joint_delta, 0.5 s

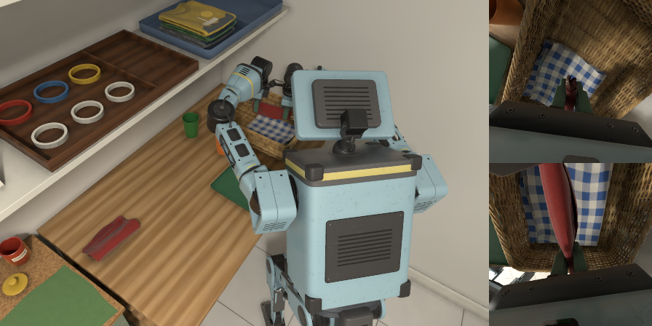R joints 134 -1 -84 63 95 -100 1, 567 39 943, 2 -1 -100, 90 -44 2, 11. L joints 138 23 -93 68 100 -96 110, 631 156 943, 2 -1 -100, 90 -43 3, 16. Torso joints 299. Base. Camera -498 493 1867, 65 -18 -74, -19 -98 7

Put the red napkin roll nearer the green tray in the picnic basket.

R481503475485493525597499 L462415501354476516316498 T503 B500500500
